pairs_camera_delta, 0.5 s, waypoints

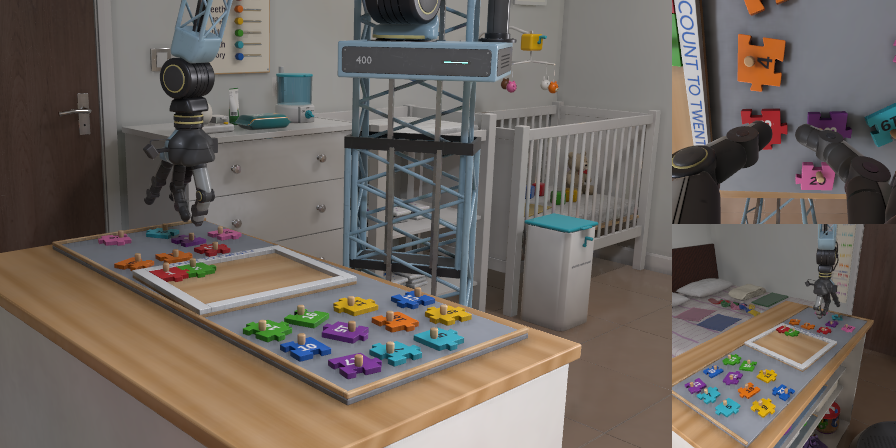R -301 -24 1724, -2 97 24, -65 -19 74, 22, tips 0 -24 176, 30 123 159, 0 22 178, -30 123 159. Base. Camera 480, 1 -97 -24

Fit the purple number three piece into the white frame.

position x=-12 y=+5 z=+65 rotation rx=+0.2 ry=-4.0 rz=-1.3 grip=+1 thumb thumb_x=+0 thumb_y=-1 thumb_z=+0 index index_x=+0 index_y=+2 index_z=-2 middle middle_x=+0 middle_y=+0 middle_z=+0 ring ring_x=+0 ring_y=+2 ring_z=-2 | base forward=+0 left=+0 turn_left=+0.0
